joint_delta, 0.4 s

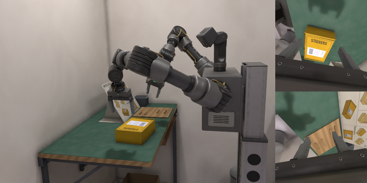R joints 142 17 -123 129 -71 17 109, 461 -230 201, 29 -29 -91, 93 -12 34, 60. L joints 125 33 -111 100 -68 36 66, 524 195 203, -3 -27 -96, 100 -10 0, 100. Torso joints 657. Base. Camera 98 1395 553, 27 -94 -20, -96 -27 -4

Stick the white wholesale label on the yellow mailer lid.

done
